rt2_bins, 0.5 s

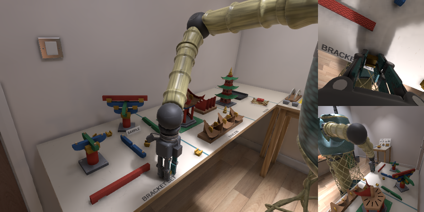R 487 -130 25, 0 0 -100, -28 -96 0, 28. Camera 329 357 502, 35 -86 -38, -92 -38 3

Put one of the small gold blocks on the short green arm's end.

0 131 129 147 127 129 132 203
